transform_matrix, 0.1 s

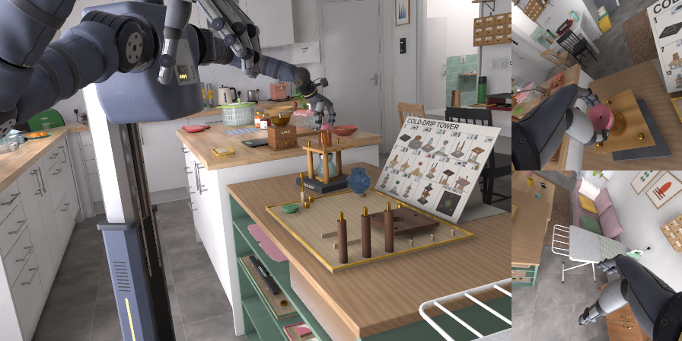R 374 -500 499, 0 0 -100, 100 0 0, 96, tips 15 -12 123, 21 106 124, 4 106 125, -13 107 122, -28 104 102. L 398 673 253, 0 0 -100, -59 -80 1, 49, tips 15 -14 124, 24 -78 125, 6 -78 125, -10 -42 56, -22 -42 51. Base. Camera 564 -992 496, -27 93 -24, 96 25 -9
right matrix: 0.000 1.000 0.000 0.374 1.000 0.000 0.000 -0.500 0.000 0.000 -1.000 0.499; gripper: 0.096; thumb: 0.015 -0.012 0.123; index: 0.021 0.106 0.124; middle: 0.004 0.106 0.125; ring: -0.013 0.107 0.122; little: -0.028 0.104 0.102
left matrix: 0.804 -0.595 -0.005 0.398 -0.595 -0.804 -0.004 0.673 -0.001 0.006 -1.000 0.253; gripper: 0.049; thumb: 0.015 -0.014 0.124; index: 0.024 -0.078 0.125; middle: 0.006 -0.078 0.125; ring: -0.010 -0.042 0.056; little: -0.022 -0.042 0.051
base: 0.000 0.000 0.000

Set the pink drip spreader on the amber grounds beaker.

left matrix: 0.805 -0.593 -0.005 0.397 -0.593 -0.805 -0.002 0.672 -0.002 0.005 -1.000 0.253; gripper: 0.034; thumb: 0.016 -0.026 0.123; index: 0.023 -0.072 0.125; middle: 0.006 -0.072 0.124; little: -0.021 -0.042 0.051
